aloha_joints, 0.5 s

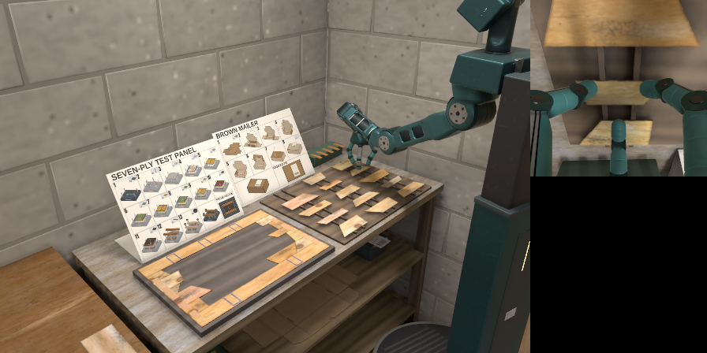R joints -2 51 54 -42 -113 -87, 610 -54 56, 0 0 -100, 27 96 0, 54, tips 0 -35 153, 30 18 152, -30 18 152. Torso joints 605. Base. Camera -765 1122 867, 80 -42 -44, -48 -88 -3
[-0.026, 0.889, 0.950, -0.730, -1.965, -1.522, 0.36, 0.000, -0.035, 0.153, 0.030, 0.018, 0.152, -0.030, 0.018, 0.152, 0.605, 0.000, 0.000, 0.000]

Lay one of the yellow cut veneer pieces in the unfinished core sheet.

[-0.024, 0.865, 0.916, -0.715, -1.920, -1.482, 0.37, 0.000, -0.036, 0.153, 0.031, 0.018, 0.152, -0.031, 0.018, 0.152, 0.605, 0.000, 0.000, 0.000]
